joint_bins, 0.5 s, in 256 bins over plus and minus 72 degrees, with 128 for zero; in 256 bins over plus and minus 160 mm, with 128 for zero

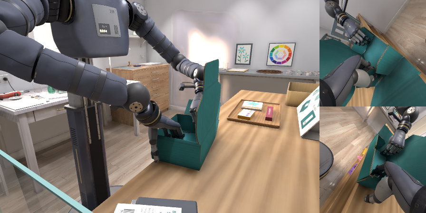R joints 60 47 -97 95 94 -32 -55, 458 -127 883, 12 2 -99, 3 100 2, 58, tips 12 1 124, 21 73 126, 4 74 125, -12 77 122, -28 78 109. L joints 30 37 -54 96 63 -49 -56, 492 93 889, 32 0 -95, -3 100 -1, 0, tips 18 -44 121, 21 -56 126, 4 -51 124, -12 -47 120, -28 -51 110. Torso joints 835. Base. Camera 755 -584 1195, -54 79 -29, 83 56 -2

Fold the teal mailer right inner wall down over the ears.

127 120 135 113 138 120 103 141 128 128 128 127 127 127 128 122 126 128 128 128 131 124 128 128 128 128 128 128 128 128 0 128 128 128 128 128 128 128 128 128 128 128 128 128 128 128 128 128 128 128
